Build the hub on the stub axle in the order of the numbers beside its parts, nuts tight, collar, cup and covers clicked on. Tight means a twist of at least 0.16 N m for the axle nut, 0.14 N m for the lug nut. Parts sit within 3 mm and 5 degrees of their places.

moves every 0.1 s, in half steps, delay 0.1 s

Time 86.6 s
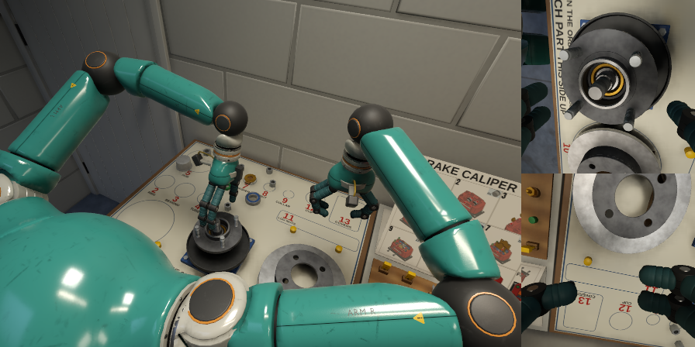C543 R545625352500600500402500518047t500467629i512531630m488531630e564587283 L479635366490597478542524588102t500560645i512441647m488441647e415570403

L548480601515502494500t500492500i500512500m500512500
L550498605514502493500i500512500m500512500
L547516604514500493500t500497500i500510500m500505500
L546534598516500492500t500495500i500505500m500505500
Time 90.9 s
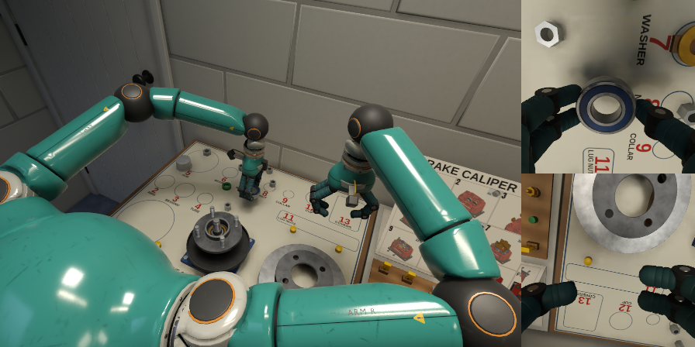C543 R545625353500600500402500518047t500467629i512531630m488531630e564587283 L498661408500600500544500590043t500530645i512470646m488470646e425590406

L474400446
L468416431e474432484
L462434418
L455458406
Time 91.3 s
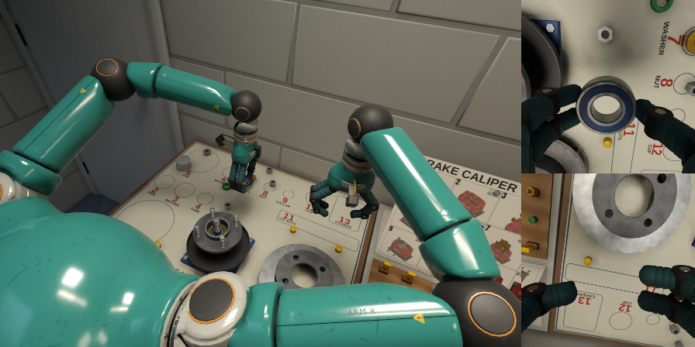C543 R545625353500600500402500518047t500467629i512531630m488531630e564587283 L492640394500600500544500590043t500530645i512470646m488470646e419574404

L453480398
L453494398499498503500
L454498402
L462500418
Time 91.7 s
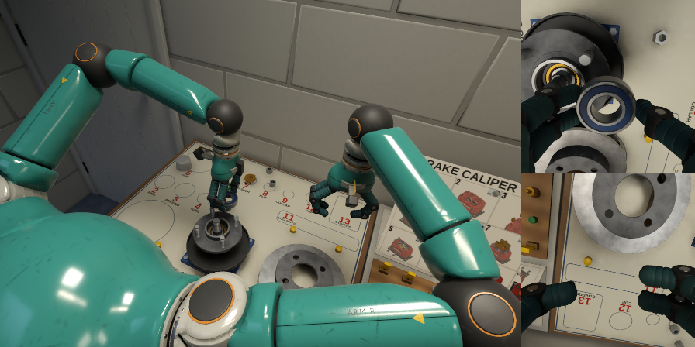C543 R545625353500600500402500518047t500467629i512531630m488531630e564587283 L481636372500600501544500590043t500530645i512470646m488470646e414565401

L473500444
L488500472
L498500492
hold
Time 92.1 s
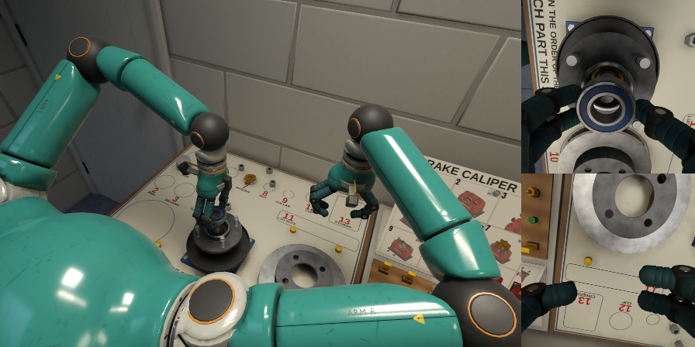C543 R545625353500600500402500518047t500467629i512531630m488531630e564587283 L477636362499600500544500590043t500530645i512470646m488470646e414562399

hold
L501514502
L501528502
L501534502
